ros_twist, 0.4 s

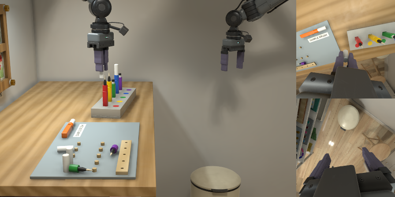R 80 -250 139, 0 0 -100, -17 -99 0, 94. L 272 343 192, -1 0 -100, 20 -98 0, 16. Base. Camera -761 1309 437, 63 -74 -25, -76 -65 0

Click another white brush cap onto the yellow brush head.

right_twist: {linear: {x: 0.000, y: 0.000, z: 0.000}, angular: {x: 0.00, y: 0.00, z: 0.00}}
right_gripper: {position: 0.094}
left_twist: {linear: {x: 0.127, y: -0.188, z: 0.022}, angular: {x: 0.00, y: -0.01, z: 0.16}}
left_gripper: {position: 0.000}
cmd_vel: {linear: {x: 0.000, y: 0.000}, angular: {z: 0.000}}
